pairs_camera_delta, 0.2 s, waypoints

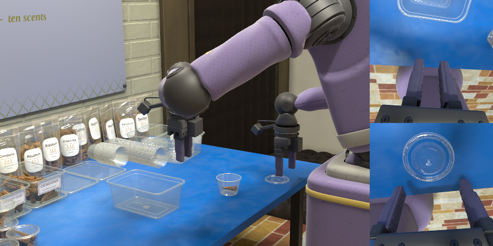R 276 123 1420, 2 97 23, 59 -20 78, 68. L -2 68 1157, 2 93 37, 56 -31 77, 18. Camera 491, -2 -97 -23

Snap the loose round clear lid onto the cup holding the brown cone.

R: position x=+0 y=+9 z=+2 rotation rx=+0.1 ry=+0.0 rz=+0.0
